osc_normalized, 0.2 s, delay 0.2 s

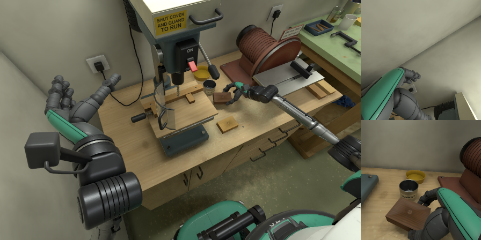R 620 -273 65, 26 45 -86, 93 -36 9, 54, tips 17 8 124, 24 77 125, 7 76 125, -10 43 56, -22 42 50. L 488 249 530, 86 -51 3, -50 -85 16, 96, tips 15 12 123, 21 -105 124, 4 -106 125, -13 -107 122, -28 -104 102. Camera 196 189 771, 48 -22 -85, -43 -90 -1

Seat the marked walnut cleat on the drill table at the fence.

[-0.111, 0.059, 0.205, -0.004, 0.001, 0.053, 0.19, 0.006, 0.000, 0.005, 0.000, 0.000, 0.000, 0.000, 0.000, 0.000, 0.000, 0.000, 0.000, 0.000, 0.000, 0.000, -0.084, 0.069, 0.002, 0.152, -0.038, -0.144, -0.38, 0.001, -0.053, 0.000, -0.001, 0.048, 0.000, 0.000, 0.048, 0.000, 0.000, 0.049, 0.000, 0.003, 0.015, 0.008]
